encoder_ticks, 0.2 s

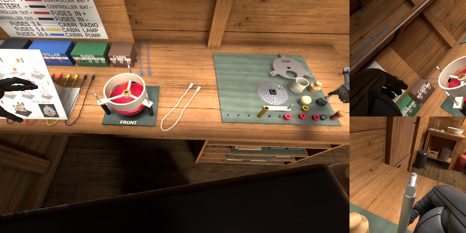R joints 51 75 -83 45 56 -29 113, 437 -781 904, 49 -8 -87, -16 -99 0, 2, tips 12 28 104, 14 48 105, 5 37 59, -8 34 52, -17 33 48. L joints -27 55 44 126 91 -57 -21, 419 360 1101, 37 -21 -91, -79 45 -42, 81, tips 13 10 103, 18 -89 104, 3 -90 105, -11 -90 102, -24 -88 86. Torso joints 792. Base. Camera 118 -11 1445, 49 -7 -87, -15 -99 0
2623,2896,1104,2557,2684,1717,3335,2,12,28,104,14,48,105,5,37,59,-8,34,52,-17,33,48,1736,2677,2548,3481,3079,1399,1810,81,13,10,103,18,-89,104,3,-90,105,-11,-90,102,-24,-88,86,792,0,0,2048

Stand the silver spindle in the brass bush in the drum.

2643,2935,1117,2613,2674,1683,3330,0,13,35,102,15,40,102,5,37,56,-8,34,51,-17,33,47,1735,2677,2548,3481,3079,1399,1810,81,13,10,103,18,-89,104,3,-90,105,-11,-90,102,-24,-88,86,792,0,0,2048
